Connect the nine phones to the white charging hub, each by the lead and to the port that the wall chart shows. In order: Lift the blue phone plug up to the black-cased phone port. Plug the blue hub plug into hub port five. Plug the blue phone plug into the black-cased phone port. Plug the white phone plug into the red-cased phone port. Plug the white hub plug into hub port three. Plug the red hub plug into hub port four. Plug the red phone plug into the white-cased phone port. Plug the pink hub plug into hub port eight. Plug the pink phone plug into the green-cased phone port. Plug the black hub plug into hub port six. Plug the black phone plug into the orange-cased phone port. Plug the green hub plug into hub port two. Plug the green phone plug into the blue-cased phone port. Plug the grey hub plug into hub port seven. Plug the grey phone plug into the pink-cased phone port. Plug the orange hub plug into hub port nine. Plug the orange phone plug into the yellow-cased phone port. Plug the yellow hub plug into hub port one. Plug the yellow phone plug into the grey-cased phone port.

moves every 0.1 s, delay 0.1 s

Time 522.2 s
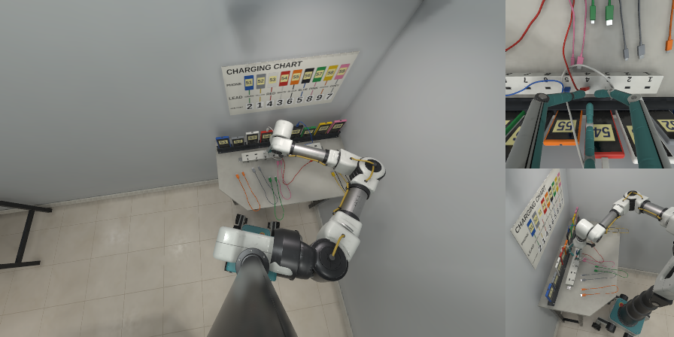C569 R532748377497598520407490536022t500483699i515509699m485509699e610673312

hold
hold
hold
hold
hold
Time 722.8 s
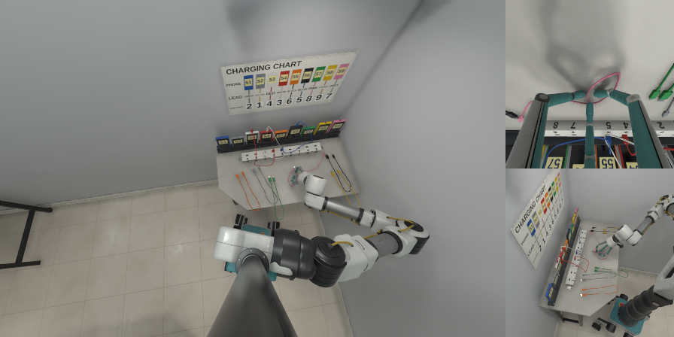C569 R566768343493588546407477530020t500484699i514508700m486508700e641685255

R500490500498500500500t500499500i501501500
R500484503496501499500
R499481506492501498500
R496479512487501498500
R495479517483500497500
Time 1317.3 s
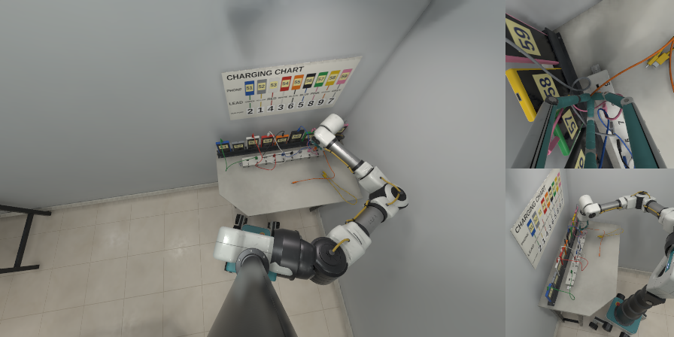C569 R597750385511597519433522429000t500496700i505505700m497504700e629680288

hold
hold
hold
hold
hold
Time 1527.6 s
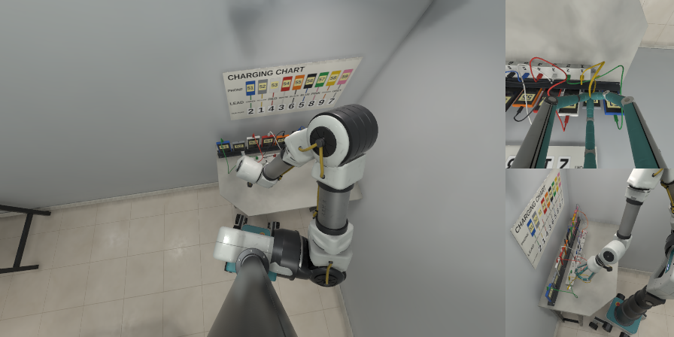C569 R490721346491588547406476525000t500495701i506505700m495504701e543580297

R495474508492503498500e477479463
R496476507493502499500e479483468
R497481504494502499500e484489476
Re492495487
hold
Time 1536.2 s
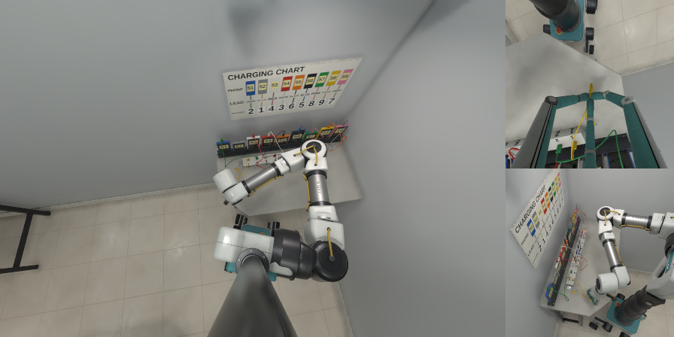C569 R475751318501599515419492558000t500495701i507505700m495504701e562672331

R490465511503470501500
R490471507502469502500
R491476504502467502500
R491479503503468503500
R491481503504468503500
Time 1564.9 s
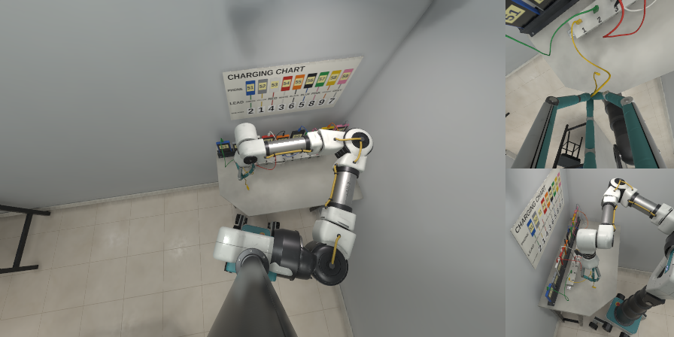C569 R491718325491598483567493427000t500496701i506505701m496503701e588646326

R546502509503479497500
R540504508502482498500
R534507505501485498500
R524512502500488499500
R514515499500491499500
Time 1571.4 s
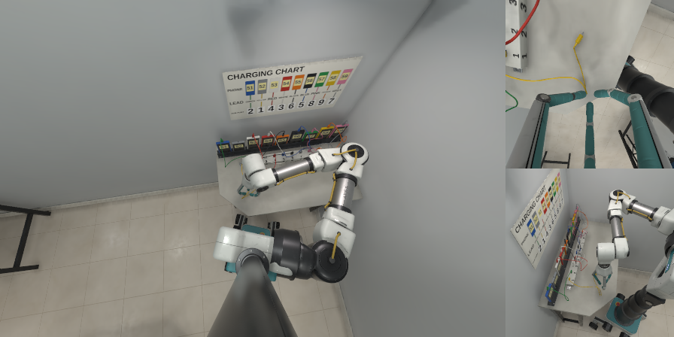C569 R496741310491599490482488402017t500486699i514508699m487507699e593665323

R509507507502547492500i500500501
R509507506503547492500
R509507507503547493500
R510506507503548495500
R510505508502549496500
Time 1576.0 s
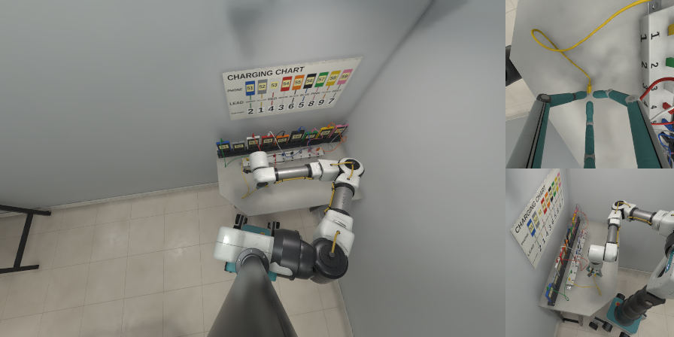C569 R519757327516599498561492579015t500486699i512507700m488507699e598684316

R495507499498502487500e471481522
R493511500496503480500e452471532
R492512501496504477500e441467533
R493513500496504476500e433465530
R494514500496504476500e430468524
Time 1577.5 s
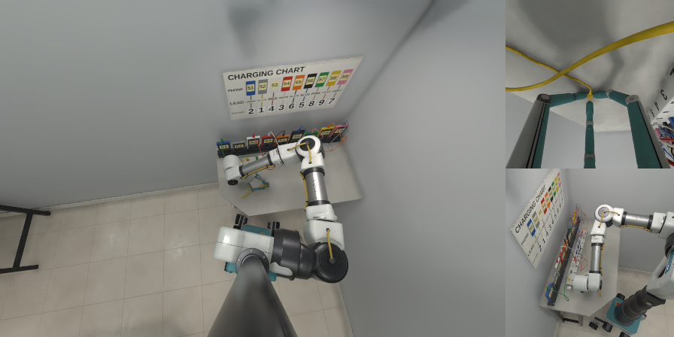C569 R520767327560579487557469576013t500488699i511508699m490506699e557667333

Rm504498500
Rt500502500i496497499m504498499
Rt500506498i491494496m509495496
Ri492494497
Rt500506498i493495497m509496496
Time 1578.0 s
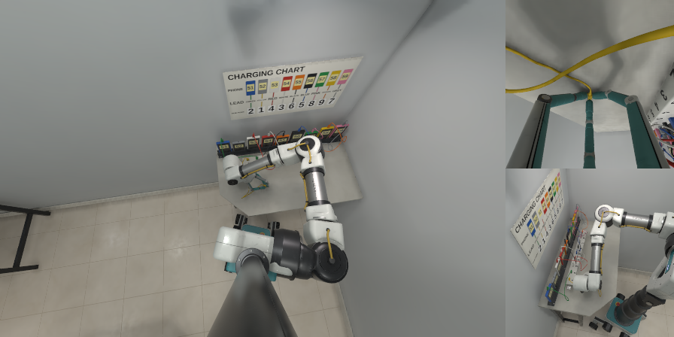C569 R520767327560579487557469576006t500489698i507506698m493503698e557667333

R499500499t500507498i495494498m507497498
R499496499t500508497i494493497m508496497
R499491499
R499482500e501481502
R499476499t500505499i497494499m501499500e497470503
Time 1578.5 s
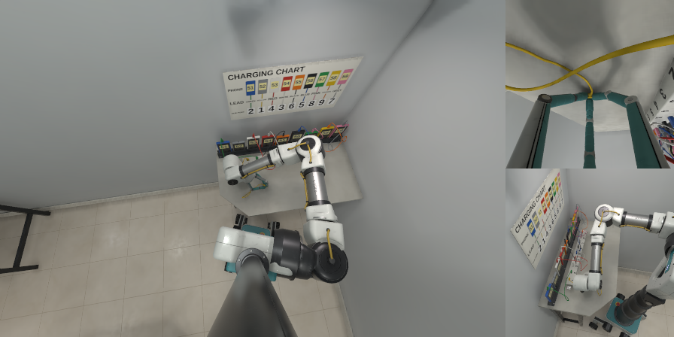C569 R520766326560579487557469576003t500490698i507506698m495502697e557667332

R499480500i497493499e498473502
R499489499e498485501
hold
hold
hold
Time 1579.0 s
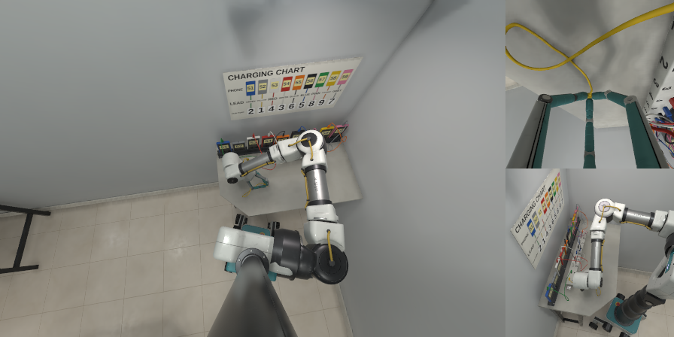C569 R520761327560579487557469576004t500489699i508506699m495502698e556659333

R497497499500494501500
R495495498500487502500i497493498m500499500
R492493498499478504500
R490492499499473506500
R488493500498470507500
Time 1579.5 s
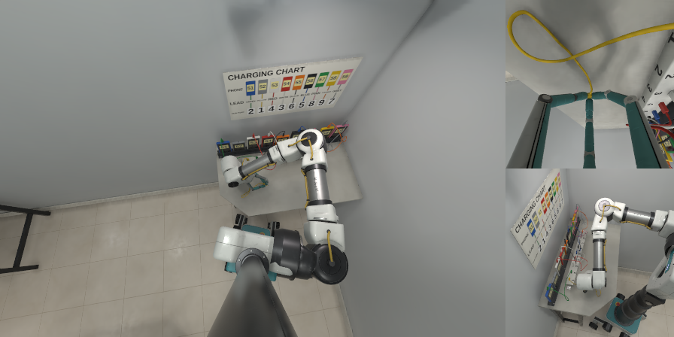C569 R518759327559581497544471585005t500489699i508505699m494502698e556657333

R488493501498470507500
R488494501498469506500
R488494501499468505500t500506498
R487495501500466504500e500485500
R488495501500466503500
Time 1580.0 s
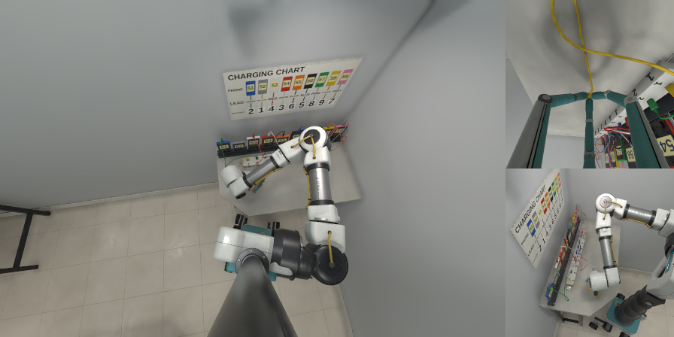C569 R513757329547586520504476597005t500489699i508505699m494502698e558652333

R488495503500466502500
R490495505500467501500
R492497507501467501500
R493498508502468500500e509486498
R493499509503468500500e509485498
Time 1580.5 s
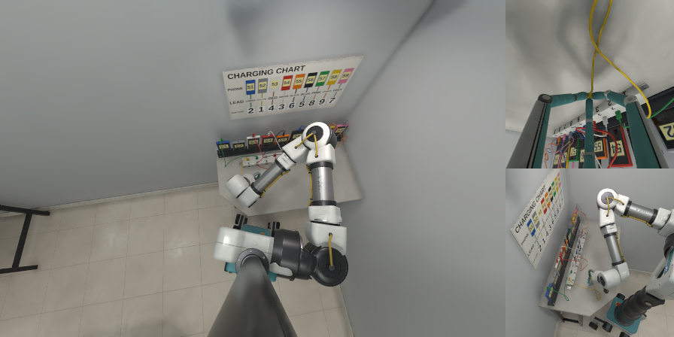C569 R507754333529587540457475586005t500489699i508505699m494502698e559645333

R493499510504467499500
R494499511505466498500
R495501513506466498500e521498497
R495501518508467498500e534510497
R496503524511470499500
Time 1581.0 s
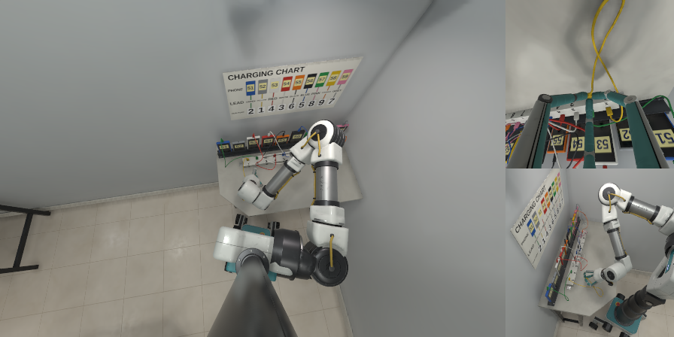C569 R504756339507583555420472553005t500489699i508505699m494502698e563641332

R499504529514476500500
R501505532516483501500e547546491
R501505531516490502500e549560488
R503507528515496502500t500505499i494496498m505498499e542562487
R503507521512499502500t500506498i493495497m506498498e523541490
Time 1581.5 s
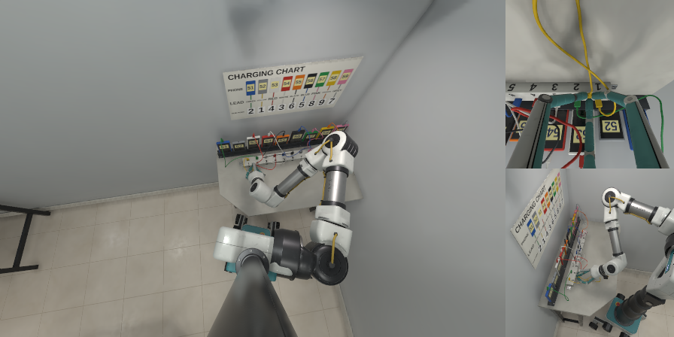C569 R502757353489570570409464522005t500489699i508505699m494502698e580654329

R500508513t500507498i492494497m507497498e513530492
R498507507t500505499i495495498m504498499e509520494
R498506504e509517494
hold
Rt500506498i494495498m504498498
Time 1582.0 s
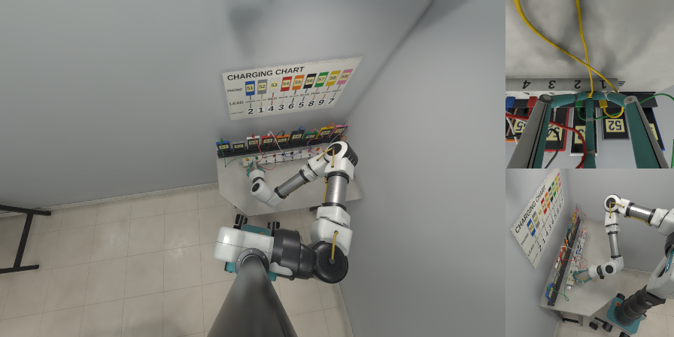C569 R502760359488564576410461518003t500490699i507506699m496502698e586668326

Rt500506498i493494497m506497498
Rt500507498i492493497m507496497
Ri491492496
hold
Rm507496497
hold
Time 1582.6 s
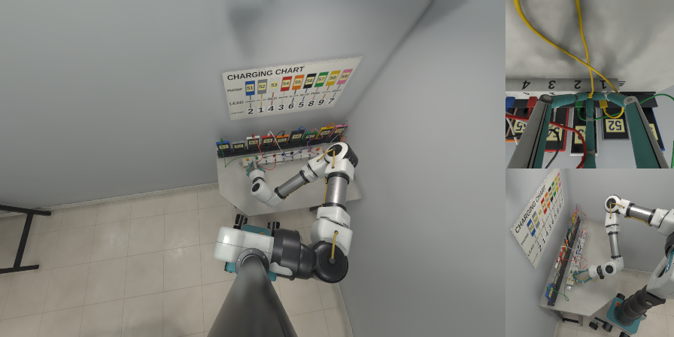C569 R502760359488564576410461518003t500491699i507507699m496502698e586669326

Rt500503498i495495497m503498498
Rt500496500i503499499m494503500
Rt500492501i508502501m489506502
Rt500491501i509502501m488507502
Rt500490502i507502501m493504501
Rt500490502i507502501
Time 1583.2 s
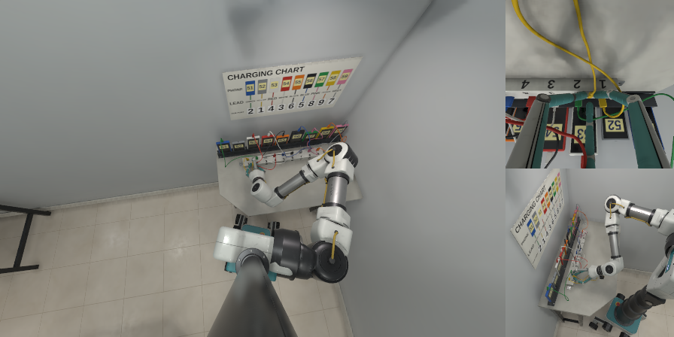C569 R502759359488564576410461518018t500487698i513509699m485509700e586669326

Rt500490502
Ri506501501
R500500498t500490503e505504497
R501499496i505500501e509507495
R501498493499500499500t500491503e511509494
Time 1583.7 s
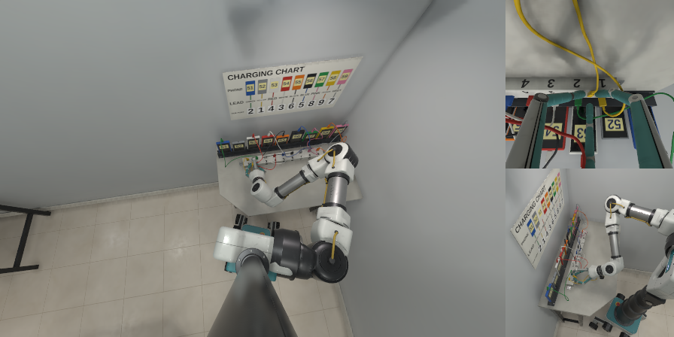C569 R502759359488564576410461518024t500483699i517510699m484509700e587669326

R502498490498500499500t500492502e511511493
R501498488i502499501e511512493
R501498487498500500500t500497500i499499500e511511493
R501497488498500500500t500505499i497499500e511509493
R500496489t500507498i496500499e510509493
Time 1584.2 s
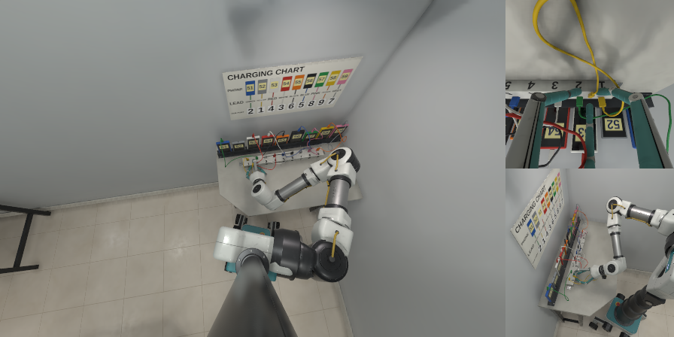C569 R503758354488566574409462519029t500476701i518509700m484509700e591675323

Re507507495
R499499496
Rt500501500
hold
hold
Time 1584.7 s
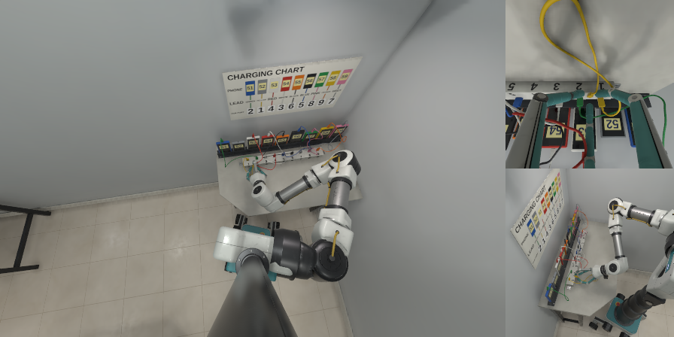C569 R503758353488566574409462519024t500482699i516509699m484509700e593677322

R499499499
hold
hold
R499499499499501499500e502504498
R498499499499503499500e503509497
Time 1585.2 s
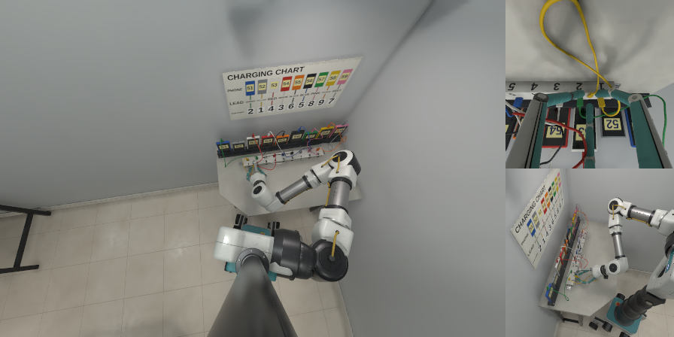C569 R503758353488566574409462519024t500482699i516509699m484509700e593677322

R497499498498504499500e501515495
R496499497498506500500
R496499497498506500500e496514497
R496500497498507500500
R497501499
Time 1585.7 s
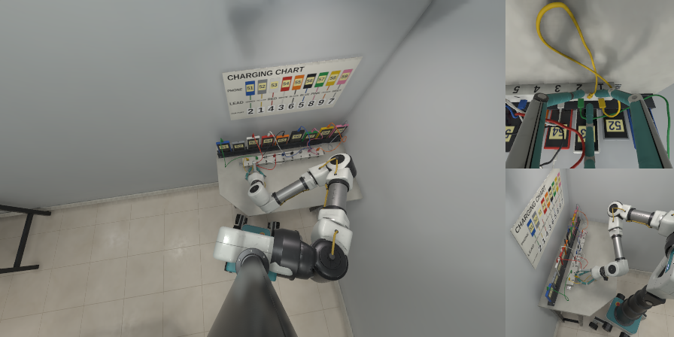C569 R503758352493569572411463527024t500482699i516509699m484509700e591682321

R498503499499503499500
R499504500
R499504500
R499502500500500500500
hold
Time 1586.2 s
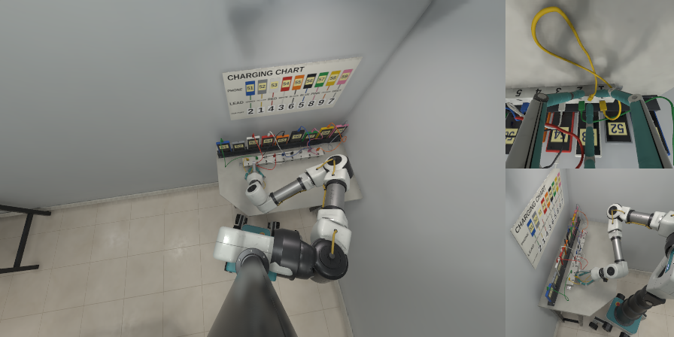C569 R503760352497570572412465530024t500482699i516509699m484509700e589685321

hold
hold
R498500498501503500500
R498500498502505500500t500502500i499499500m502499500
R497500497503508500500t500505499i493496498m508496498
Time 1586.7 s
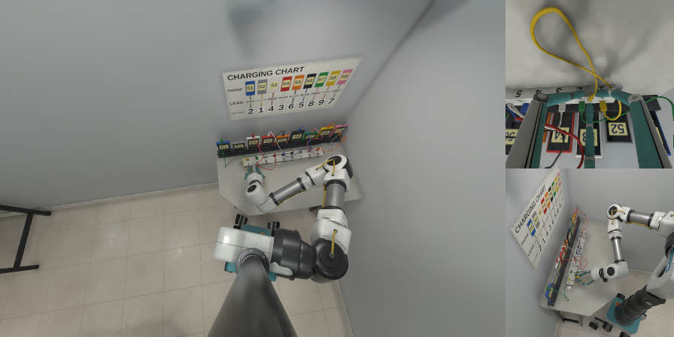C569 R502760352497569572412464532024t500482699i516509699m484509700e589685320

R496500497504509500500t500501500i499499500m502499500
R495501496504510500500t500505499i494496498m506497498
R495501496504510499500t500513496i485491494m515492494
R495501497503510499500t500499500i501500500m499500500
R495501497503509499500t500502500i497498500m504498500e481512501
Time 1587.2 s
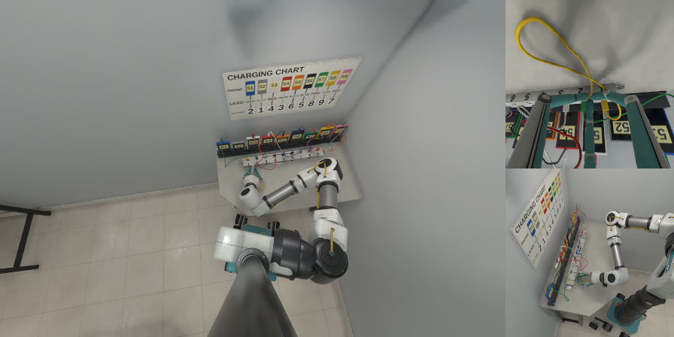C569 R502760351509565575418462542002t500491697i506503696m495503696e580694320

R496500498503507499500t500495503i506504504m494503504
R497499498503505500500t500501500i498499500m502499500
R498499499501503500500t500498501i504502502m495503502
Rm497502501
R499499499500501500500i503502501
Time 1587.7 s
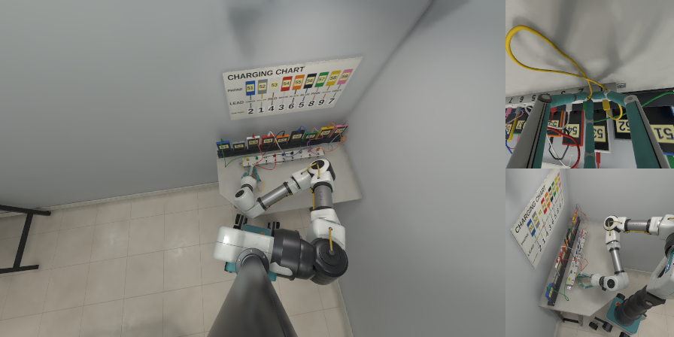C569 R502760351514563576421461547010t500488699i509505699m491505699e576696321

hold
hold
hold
R498501497502500499500
R497501496504500499500t500503500i497499500m503498500
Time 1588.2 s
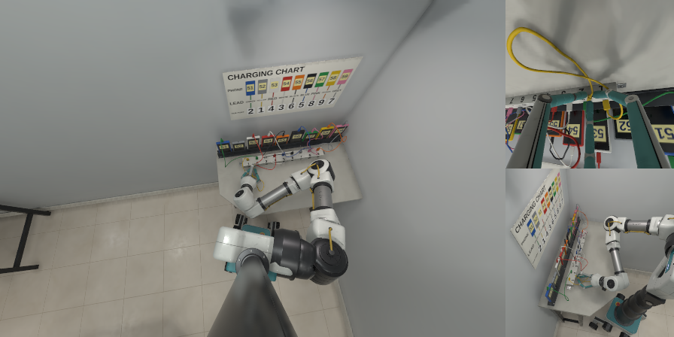C569 R502760350515563576421461548013t500487700i511506700m489506700e576697320

R497501496t500505500i496497500m505497500
R498500497t500505500i496497500m505497500
Rt500505500i496497500m505497500
Rt500505500i495497500m501500500
Rt500506499i494497499m501500499
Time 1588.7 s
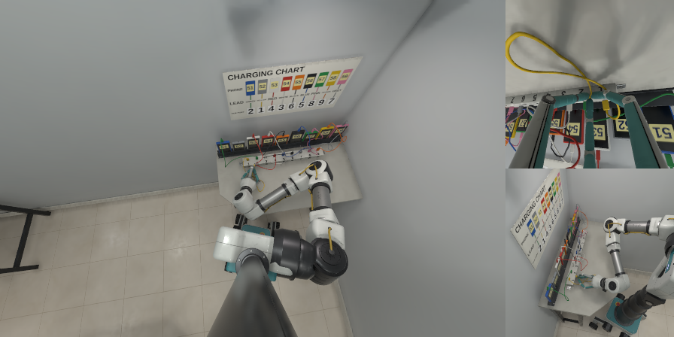C569 R501761350515561578421460546004t500493700i508504700m493504701e574698320

Rt500507499i493496499
Rt500507499i493496499
Rt500504499i495496498m504498499
R499497499t500508497i489493495m509494497
R499495498i490493495m508495497
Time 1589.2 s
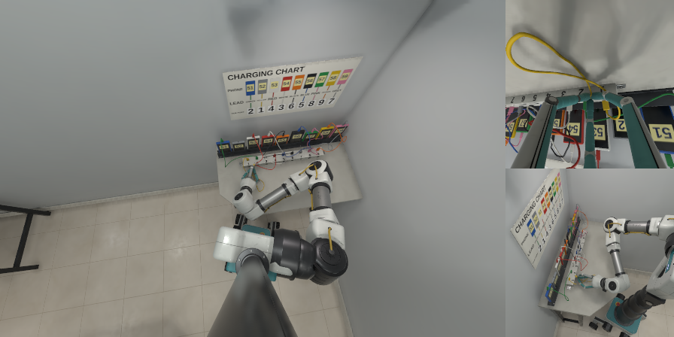C569 R501761350515561578421460546001t500495701i506505701m493505700e574698320

R499491497497499500500i491493496
R499487496493498500500
R500481496485495501500
R501477495479493503500e531472503
R502477496479493503500
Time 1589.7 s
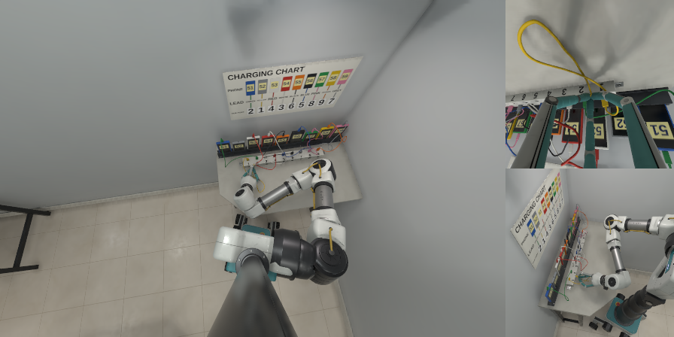C569 R502756348512569572420465548000t500496701i506505701m495504699e577696321

R502480496482494503500i490493496
R500488497489496502500m507495497
Ri491493496m506496498
hold
hold
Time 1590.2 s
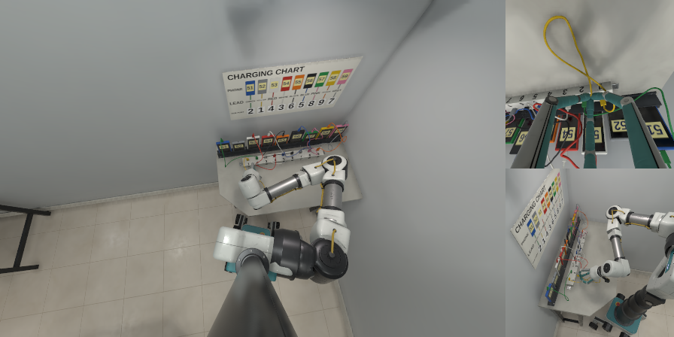C569 R501751346505582557417471548000t500496701i506505701m495504699e587687321

R499498499499500500500
R499495500497499500500
R499489501495499500500
R500481503491497500500
R500474504487496500500
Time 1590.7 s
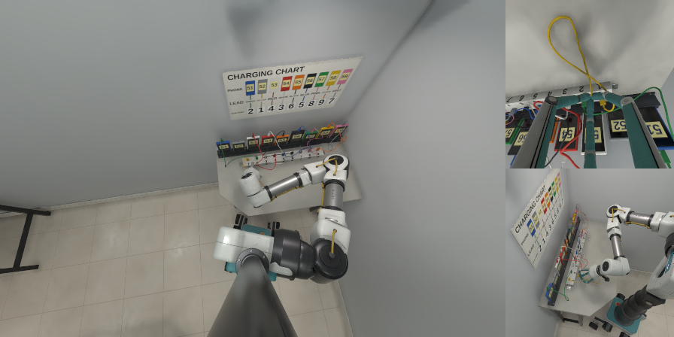C569 R501749346504584554417473549000t500496701i506505701m495504700e587686321

R499470506485496501500
R496469507484496501500
R491469510484497501500e500472507
R486469512485498500500
R481470515485500500500
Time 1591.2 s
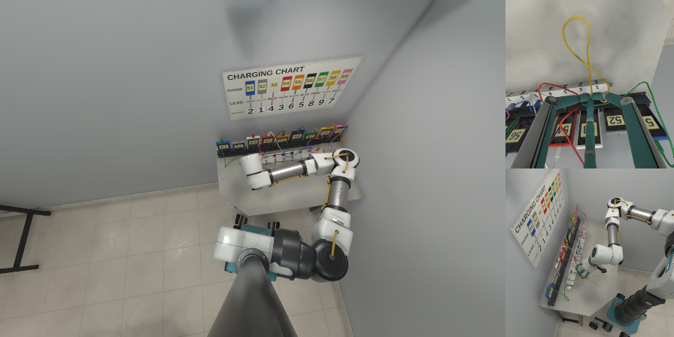C569 R499737349501595532414484549000t500496701i506505701m495504700e589673324

R478471517486500500500
R478475518488501501500
R479481520490501501500
R480488522492501501500
R480492524494501500500
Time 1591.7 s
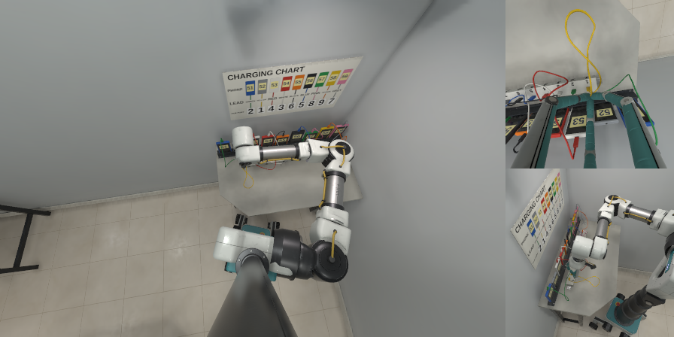C569 R492728355500599516415492552000t500496701i506505701m495504700e582667328

R480495524495501500500
R481496523495502500500
R484496519
R488497514497501500500
R493497507
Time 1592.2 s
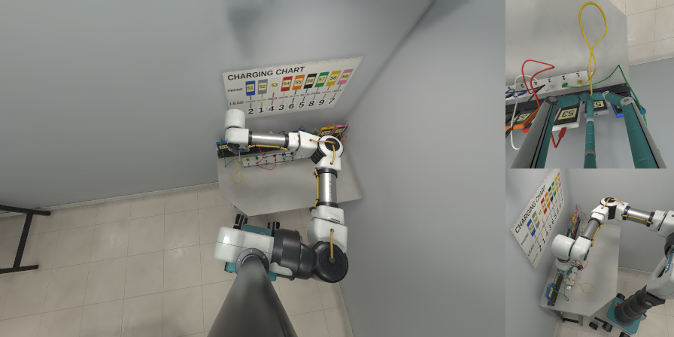C569 R484726364501600507416497554000t500496701i506505701m495504700e570665331

hold
hold
hold
hold
hold
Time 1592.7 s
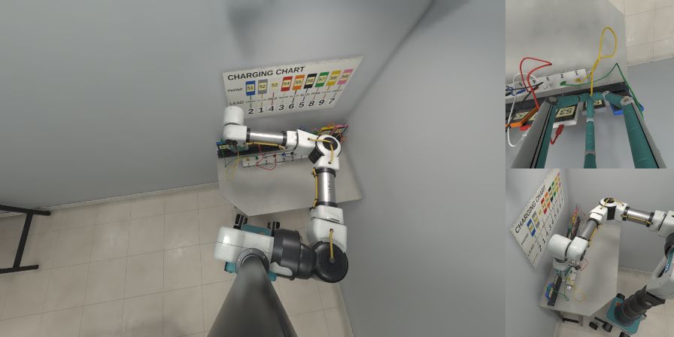C569 R484726365501600507416497554000t500496701i506505701m495504700e569664331

hold
hold
hold
hold
hold
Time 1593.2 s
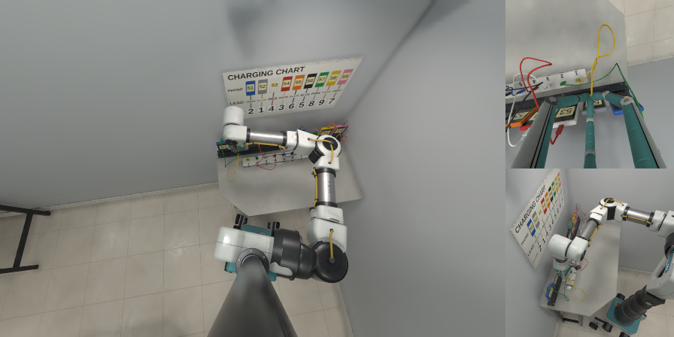C569 R484726365501600507416497554000t500496701i506505701m495504700e569664331

hold
R498502501
R497505504
R497509507
R497510508
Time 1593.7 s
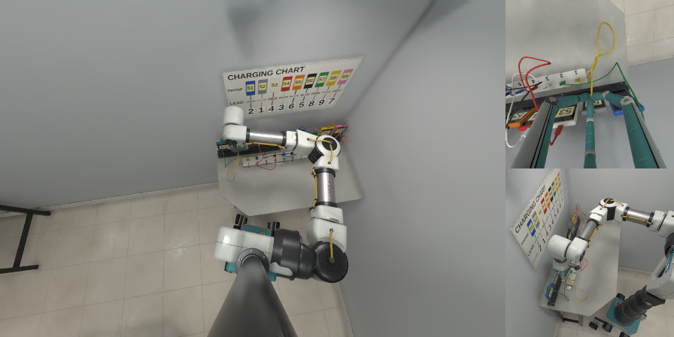C569 R483727366501600507416497554000t500496701i506505701m495504700e569665331

R497510508
R497508506
R498505505
R498501505
R498498505
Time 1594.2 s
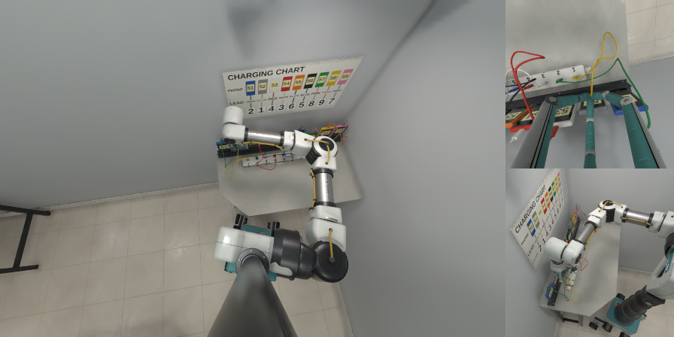C569 R483731369501600506416497554000t500496701i506505701m495504700e567667331

R497497505
R497497506
R498497506
R498497506
R498497505
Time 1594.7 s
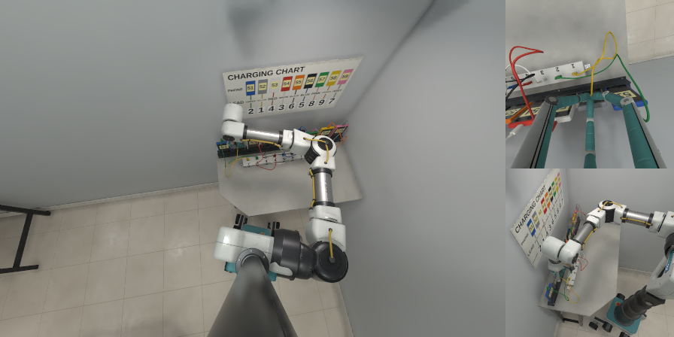C569 R482730372501600506416497554000t500496701i506505701m495504700e566666331

R498496505
R498496505
R498496505
R498496505
R498496506
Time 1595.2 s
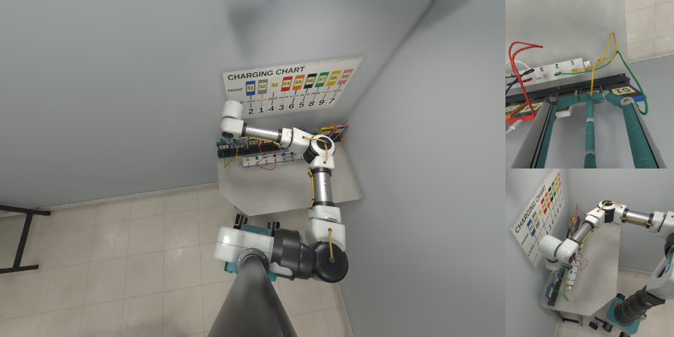C569 R482729375501600506416497554000t500496701i506505701m495504700e564665332

R498496506
R497496506
R497496506
R497496505
R498496505
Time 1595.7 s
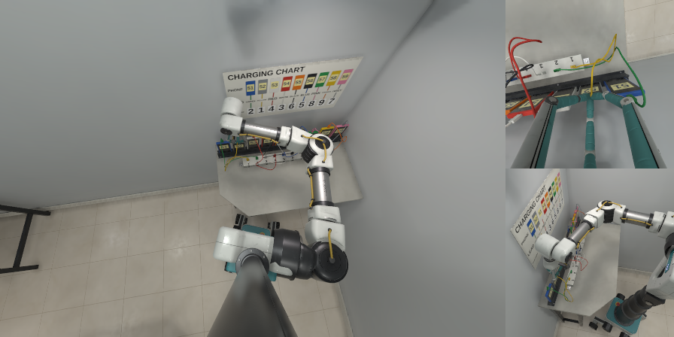C569 R481727377501600506416497554000t500496701i506505701m495504700e563664332

hold
hold
hold
hold
hold
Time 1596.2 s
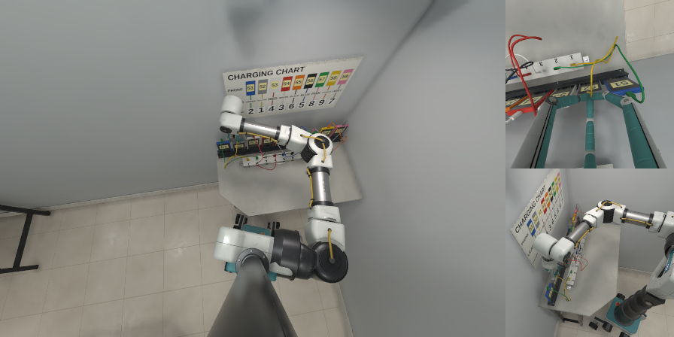C569 R481727379501600506416497554000t500496701i505505701m495504700e562664332

hold
R498500500
R498500501
R497501502
R497501503
